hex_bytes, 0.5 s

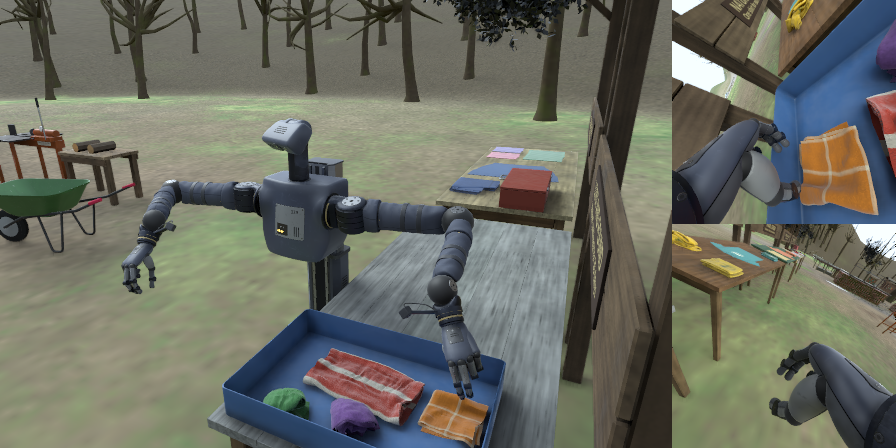R -620 654 1253, 18 96 -20, -51 -9 -86, 34, tips 15 22 124, 24 71 125, 6 71 125, -10 40 66, -22 39 60. L 280 710 845, 28 95 -12, 10 9 99, 52, tips 15 -13 124, 24 -80 125, 6 -80 126, -10 -40 66, -21 -39 59. Base. Camera 1616, -1 34 94, 100 2 0

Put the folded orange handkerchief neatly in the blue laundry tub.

800800800800800800A388008008008008008008008008008008008008008008008349849187D2AB2B69755800800800800800800800800800800800800800800800800800800
